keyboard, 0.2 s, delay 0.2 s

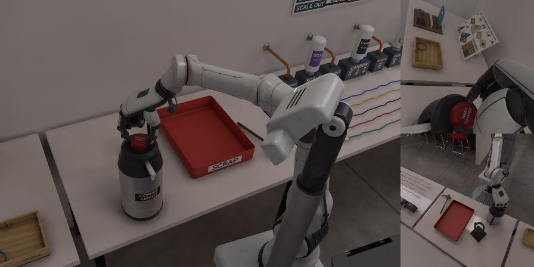R -134 876 923, 1 100 -4, -99 1 12, 26, tips 21 34 176, 21 101 177, 9 62 92, -14 58 82, -31 58 74. Base. Camera 1986, 5 67 74, 100 -7 0

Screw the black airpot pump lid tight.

> a1 f1 e12 x15 middle 0 1 0
